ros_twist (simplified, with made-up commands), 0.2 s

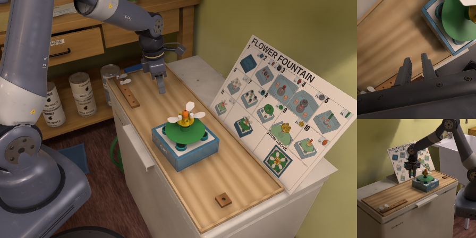R 536 -70 157, 8 -10 -99, -74 -67 1, 22. Base. Camera -121 -560 746, 63 40 -67, 54 -84 0

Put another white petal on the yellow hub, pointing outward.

twist: {linear: {x: 0.055, y: 0.225, z: -0.090}, angular: {x: 0.01, y: 0.02, z: 0.20}}
gripper: {position: 0.028}
cmd_vel: {linear: {x: 0.000, y: 0.000}, angular: {z: 0.00}}
